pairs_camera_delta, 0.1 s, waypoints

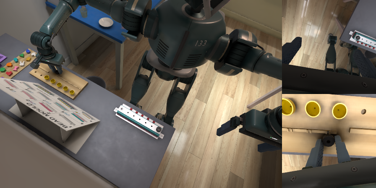R -447 -125 857, -13 48 87, -97 -24 -1, 25. L 281 128 449, -12 49 86, -93 -36 7, 110. Base. Camera 773, 13 -49 -86

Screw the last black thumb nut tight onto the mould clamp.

R: position x=+6 y=-18 z=-33 rotation rx=-0.4 ry=-0.2 rz=-0.4 grip=-6 | L: position x=+0 y=+0 z=+0 rotation rx=+0.1 ry=-0.3 rz=+0.1 | base forward=+0 left=+0 turn_left=+0.0
